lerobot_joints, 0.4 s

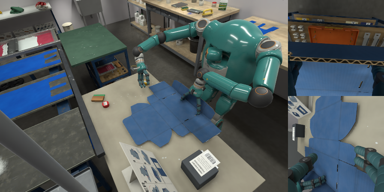R joints 66 57 -43 77 110 -63 109, 600 -162 119, 22 72 -66, 13 -69 -71, 70, tips 0 -44 146, 12 43 146, -12 43 146. L joints 80 49 -75 122 61 -85 1, 416 95 18, 28 0 -96, 0 100 0, 126, tips 0 75 146, 12 -74 146, -12 -74 147. Torso joints 471. Base. Camera 979 590 817, -31 -65 -69, -86 50 -9
{"right_j1.pos": 66.0, "right_j2.pos": 56.7, "right_j3.pos": -43.3, "right_j4.pos": 76.8, "right_j5.pos": 110.1, "right_j6.pos": -62.7, "right_j7.pos": 109.2, "right_grip.pos": 56, "right_thumb_x.pos": 0.0, "right_thumb_y.pos": -44.5, "right_thumb_z.pos": 145.6, "right_index_x.pos": 11.5, "right_index_y.pos": 42.7, "right_index_z.pos": 146.4, "right_middle_x.pos": -11.5, "right_middle_y.pos": 42.8, "right_middle_z.pos": 146.4, "left_j1.pos": 79.8, "left_j2.pos": 49.2, "left_j3.pos": -75.0, "left_j4.pos": 121.7, "left_j5.pos": 60.7, "left_j6.pos": -84.9, "left_j7.pos": 0.7, "left_grip.pos": 100, "left_thumb_x.pos": 0.0, "left_thumb_y.pos": 75.1, "left_thumb_z.pos": 145.9, "left_index_x.pos": 11.5, "left_index_y.pos": -74.1, "left_index_z.pos": 146.4, "left_middle_x.pos": -11.5, "left_middle_y.pos": -74.1, "left_middle_z.pos": 146.5, "t1.pos": 471.3, "forward.pos": 0.0, "left.pos": 0.0, "turn_left.pos": 0.0}

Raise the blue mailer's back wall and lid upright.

{"right_j1.pos": 63.8, "right_j2.pos": 49.3, "right_j3.pos": -40.2, "right_j4.pos": 63.3, "right_j5.pos": 112.9, "right_j6.pos": -52.9, "right_j7.pos": 117.6, "right_grip.pos": 56, "right_thumb_x.pos": 0.0, "right_thumb_y.pos": -44.7, "right_thumb_z.pos": 145.6, "right_index_x.pos": 11.5, "right_index_y.pos": 43.2, "right_index_z.pos": 146.4, "right_middle_x.pos": -11.5, "right_middle_y.pos": 43.3, "right_middle_z.pos": 146.4, "left_j1.pos": 78.7, "left_j2.pos": 48.4, "left_j3.pos": -76.0, "left_j4.pos": 120.6, "left_j5.pos": 59.4, "left_j6.pos": -84.2, "left_j7.pos": 0.4, "left_grip.pos": 100, "left_thumb_x.pos": 0.0, "left_thumb_y.pos": 75.3, "left_thumb_z.pos": 145.9, "left_index_x.pos": 11.5, "left_index_y.pos": -73.2, "left_index_z.pos": 147.0, "left_middle_x.pos": -11.5, "left_middle_y.pos": -74.1, "left_middle_z.pos": 146.5, "t1.pos": 471.0, "forward.pos": -0.1, "left.pos": 0.2, "turn_left.pos": 0.0}
